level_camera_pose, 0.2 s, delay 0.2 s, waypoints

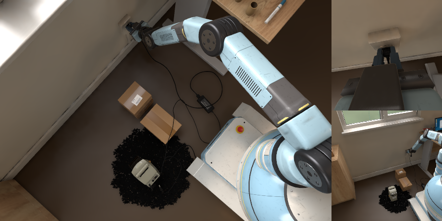R -154 1372 634, -60 61 52, 66 0 75, 20. Camera 1764, 2 99 14, 100 -2 0
R461843409440561552566500575020

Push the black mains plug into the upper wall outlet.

R462843409440560553566500575036
